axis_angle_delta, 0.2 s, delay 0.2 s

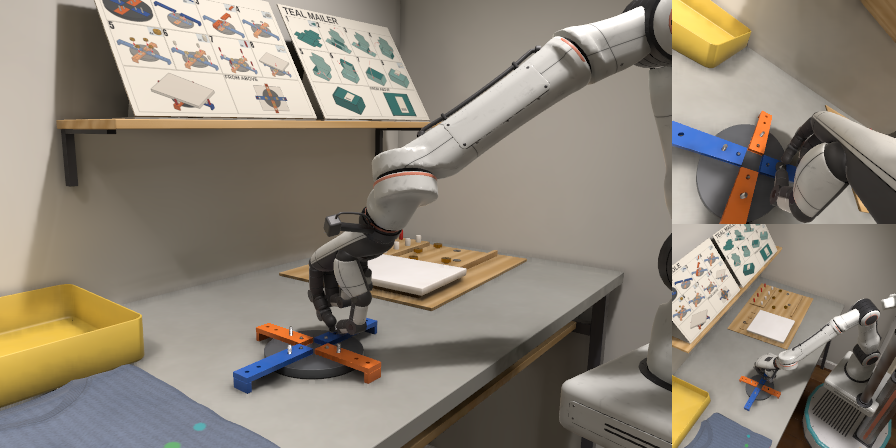R 436 421 28, 0 -1 -100, 100 0 0, 3, tips 25 48 155, 26 82 156, 9 62 96, -14 59 85, -30 57 78. Base. Camera -263 913 358, 81 -56 -18, -57 -82 0

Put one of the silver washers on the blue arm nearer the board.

position: -0.1 0.0 -0.7; rotation: -0.28 -0.27 -0.92 0.1; gripper: 0.0; thumb: 0.0 0.3 -0.1; index: 0.0 -0.3 -0.1; middle: 0.0 0.0 0.0; ring: 0.0 0.0 0.0; little: 0.1 0.0 0.0
base: 0.0 0.0 0.0
